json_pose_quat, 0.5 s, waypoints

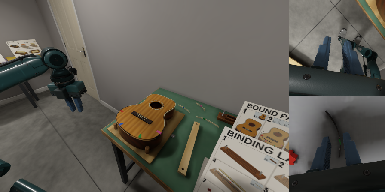R 221 -668 46, 0 0 -100, 14 99 0, 22. L 369 410 256, 0 -1 -100, 22 -97 1, 22. Base. Camera 114 27 561, 79 26 -56, 31 -95 0
{"right": {"position": [0.221, -0.668, 0.046], "rotation": [0.002, 0.070, 0.998, -0.001], "gripper": 0.022}, "left": {"position": [0.369, 0.410, 0.256], "rotation": [0.004, 0.994, 0.113, -0.002], "gripper": 0.022}, "base": [0.000, 0.000, 0.000]}

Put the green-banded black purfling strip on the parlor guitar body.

{"right": {"position": [0.224, -0.667, 0.040], "rotation": [0.005, 0.070, 0.998, -0.003]}, "base": [0.000, 0.000, -0.001]}
